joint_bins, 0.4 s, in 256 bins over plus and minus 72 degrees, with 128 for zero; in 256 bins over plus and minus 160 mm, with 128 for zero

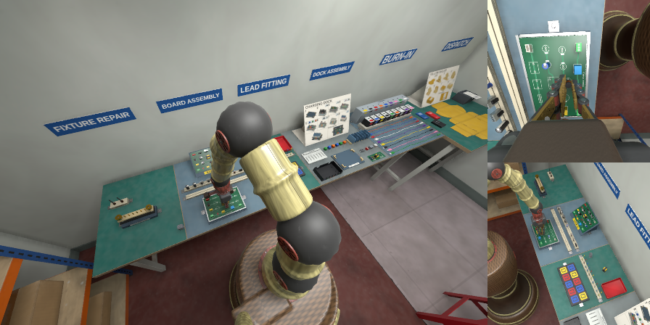R joints -11 10 40 112 0 18 105, 432 82 859, 0 0 -100, -100 6 0, 11. Torso joints 257. Base. Camera 44 160 1741, 55 -27 -79, -43 -90 0

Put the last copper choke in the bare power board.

128 129 128 127 128 127 128 15 128 128 128 128
